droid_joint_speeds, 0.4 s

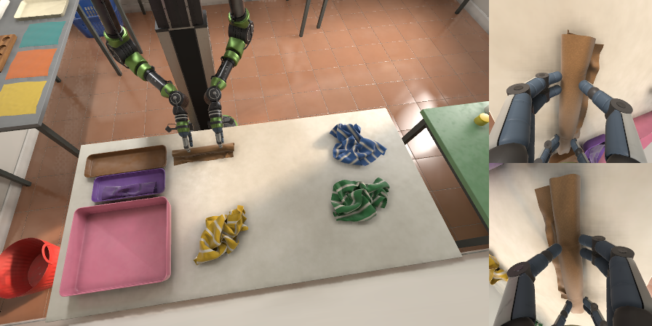R joints -44 -18 94 -63 -43 -101, 408 -51 41, 37 -1 -93, -93 0 -37, 26, tips 0 -22 145, 12 21 146, -12 21 147. L joints -33 -23 98 -61 -34 -106, 405 110 40, 37 1 -93, 93 1 37, 25, tips 0 22 146, 12 -21 147, -12 -21 147. Torso joints 765. Base. Camera 1035 165 1057, -44 5 -90, 13 99 -1

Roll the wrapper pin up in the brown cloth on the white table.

[-0.11, 0.00, -0.17, -0.48, -0.06, 0.51, 0.80, 0.000, 0.000, 0.000, 0.000, 0.000, 0.000, 0.000, 0.000, 0.000, -0.10, -0.01, -0.16, -0.64, -0.05, 0.67, 0.80, 0.000, 0.000, 0.000, 0.000, 0.000, 0.000, 0.000, 0.000, 0.000, 0.000, 0.000, 0.000, 0.000]
